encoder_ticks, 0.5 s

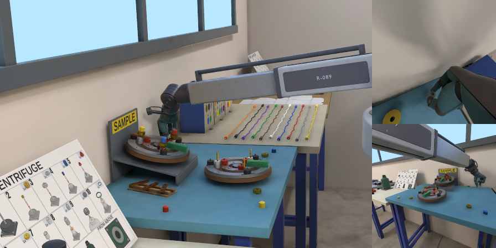R joints 20 81 319 -29 -55 51, 861 -356 875, 0 0 -100, 50 -87 0, 0, tips 15 37 122, 16 62 122, 6 33 81, -8 29 73, -16 31 64. Torso joints 700. Base. Camera 225 1530 1369, 27 -94 -21, -96 -27 -4
2273,2970,319,1722,1427,2633,0,15,37,122,16,62,122,6,33,81,-8,29,73,-16,31,64,700,0,0,2048

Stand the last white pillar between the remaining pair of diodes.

2258,3005,294,1711,1371,2667,0,17,49,117,18,51,119,7,32,74,-8,28,65,-16,30,59,700,0,0,2048
